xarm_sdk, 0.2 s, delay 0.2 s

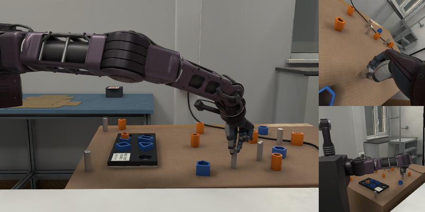R 528 -494 56, 0 0 -100, 99 16 0, 10, tips 12 27 105, 20 49 106, 5 51 105, -8 34 54, -18 33 49. Base. Camera -146 -898 321, 68 71 -19, 72 -69 1
arm.set_servo_cartesian([528.0, -494.4, 56.3, 179.8, 0.0, 99.2])
arm.set_gripper_position(108)
arm.move_thumb(12.1, 27.2, 105.0)
arm.move_index(20.0, 49.4, 105.9)
arm.move_middle(5.3, 50.7, 105.4)
arm.move_ring(-8.4, 34.0, 54.4)
arm.move_little(-18.2, 33.2, 49.2)
base.move(0.0, 0.0, 0.0)

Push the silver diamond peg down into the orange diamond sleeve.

arm.set_servo_cartesian([525.8, -485.6, 98.3, 179.9, 0.0, 99.9])
arm.set_gripper_position(0)
arm.move_thumb(13.1, 35.5, 102.0)
arm.move_index(18.8, 44.3, 104.5)
arm.move_middle(4.9, 47.5, 103.7)
arm.move_ring(-8.4, 34.0, 52.0)
arm.move_little(-17.4, 33.2, 46.2)
base.move(0.1, 0.2, 0.0)
